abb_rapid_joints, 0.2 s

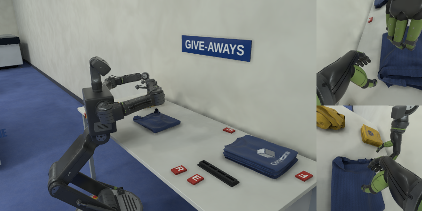R joints 99 -3 -90 80 90 -55 15, 429 209 155, 0 -1 -100, 33 94 -1, 59, tips 15 10 124, 21 84 125, 4 84 125, -13 84 122, -28 87 109. L joints 87 67 -78 88 101 -64 -20, 531 343 138, -1 -1 -100, -77 63 1, 60, tips 15 -10 124, 21 -84 125, 4 -84 125, -13 -85 122, -28 -86 109. Torso joints 337. Base. Camera -125 -1614 828, 30 89 -34, 94 -33 -3
T_ROB_R: MoveAbsJ [98.6,-2.6,-89.8,80.4,89.7,-55.4,15.0], vmax, fine, tool0;
T_ROB_R: g_MoveTo 59.5;
T_ROB_R: Set_thumb [14.9,9.6,124.4];
T_ROB_R: Set_index [21.1,84.1,125.2];
T_ROB_R: Set_middle [3.8,84.0,125.1];
T_ROB_R: Set_ring [-12.9,84.3,121.7];
T_ROB_R: Set_little [-27.7,86.9,109.4];
T_ROB_L: MoveAbsJ [87.0,67.0,-78.4,88.0,101.0,-64.3,-20.1], vmax, fine, tool0;
T_ROB_L: g_MoveTo 59.6;
T_ROB_L: Set_thumb [14.9,-9.5,124.5];
T_ROB_L: Set_index [21.2,-84.0,125.3];
T_ROB_L: Set_middle [3.9,-84.2,125.3];
T_ROB_L: Set_ring [-13.0,-84.6,121.8];
T_ROB_L: Set_little [-27.8,-86.1,109.1];
Set_torso [337.0];
Set_base [0.0,0.0,0.0];

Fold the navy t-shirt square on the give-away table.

T_ROB_R: MoveAbsJ [98.9,-1.5,-91.8,77.5,89.1,-55.1,17.4], vmax, fine, tool0;
T_ROB_R: g_MoveTo 57.1;
T_ROB_R: Set_thumb [14.9,10.9,124.4];
T_ROB_R: Set_index [21.1,83.9,125.2];
T_ROB_R: Set_middle [3.7,83.4,125.1];
T_ROB_R: Set_ring [-12.9,84.5,121.7];
T_ROB_R: Set_little [-27.7,85.9,109.4];
T_ROB_L: MoveAbsJ [87.0,67.4,-79.7,91.1,95.6,-61.8,-10.7], vmax, fine, tool0;
T_ROB_L: g_MoveTo 58.3;
T_ROB_L: Set_thumb [14.9,-10.0,124.5];
T_ROB_L: Set_index [21.2,-83.4,125.2];
T_ROB_L: Set_middle [4.0,-83.9,125.4];
T_ROB_L: Set_ring [-13.0,-83.6,121.8];
Set_base [0.0,0.1,0.0];
